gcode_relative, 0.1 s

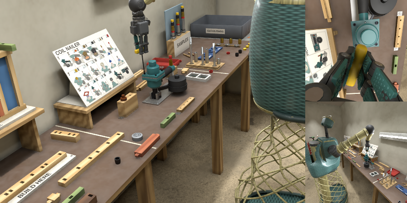R 757 -162 292, 0 1 -100, -86 50 0, 17. Base. Camera 13 1521 845, 35 -84 -42, -93 -35 -9

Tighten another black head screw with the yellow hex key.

G91 G1 X0.0 Y0.0 Z0.0 A0.0 B0.0 C0.0 S0.0
